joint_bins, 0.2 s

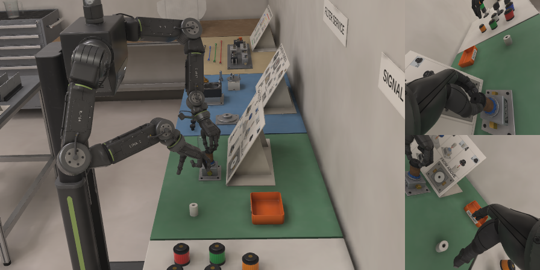R joints -16 38 -14 130 19 -65 21, 371 -207 182, 0 0 -100, 97 26 0, 81, tips 13 -11 103, 20 89 104, 5 90 105, -8 34 56, -18 33 50. L joints 85 27 -144 104 -11 -24 107, 421 80 119, 0 -2 -100, -62 78 -2, 21, tips 13 -19 105, 20 -52 105, 6 -53 105, -9 -36 47, -18 -35 43. Torso joints 919. Base. Camera 481 -1682 1002, -4 91 -42, 100 3 -5

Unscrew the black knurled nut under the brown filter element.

128 128 128 128 128 128 128 255 128 128 128 128 128 128 128 128 128 128 128 128 128 128 128 91 141 177 137 170 53 124 16 128 129 128 128 127 128 128 127 128 128 128 128 128 128 128 128 128 128 128
